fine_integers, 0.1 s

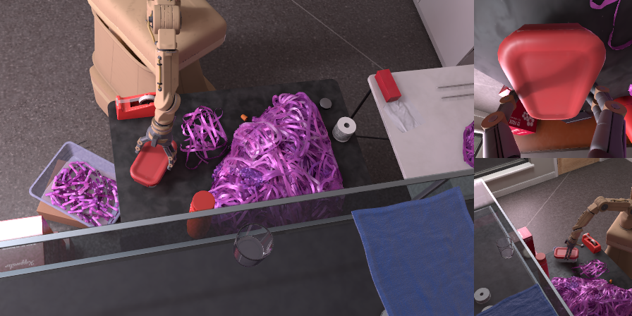R 391 -291 64, 14 -31 -94, 89 45 -1, 95, tips 0 -55 122, 10 55 123, -10 54 123. Camera 914 -679 1445, -24 38 -89, 66 74 14
39127,-29118,6375,14915,24167,-2723,9514,0,-5518,12191,967,5452,12289,-967,5421,12310

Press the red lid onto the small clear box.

38687,-28123,6324,14468,23425,-3328,10590,0,-6418,12191,967,6252,12289,-967,6221,12310
